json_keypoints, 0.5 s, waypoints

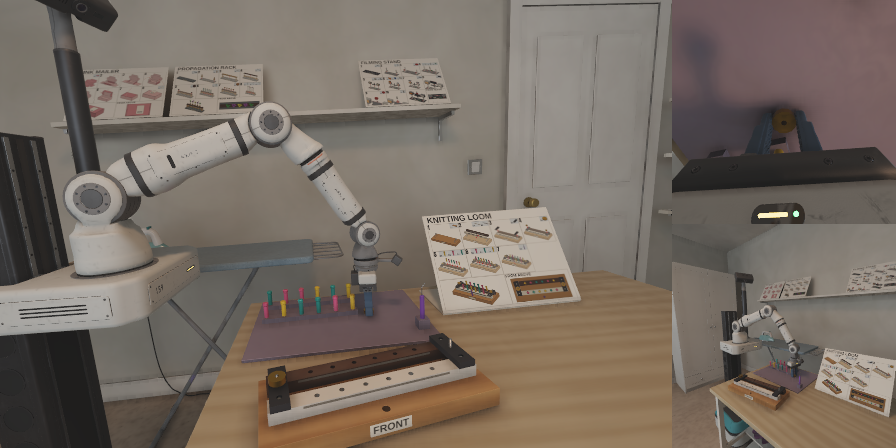R 650 136 25, 1 0 -100, -10 -99 0, 29. Base. Camera 550 -695 406, 2 99 -15, 100 -3 -6
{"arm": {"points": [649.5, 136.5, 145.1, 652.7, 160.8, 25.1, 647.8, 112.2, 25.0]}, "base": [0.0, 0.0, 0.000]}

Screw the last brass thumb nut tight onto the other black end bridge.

{"arm": {"points": [665.5, 95.9, 187.4, 663.8, 105.9, 67.4, 669.0, 86.6, 67.4]}, "base": [0.8, 0.0, 0.000]}
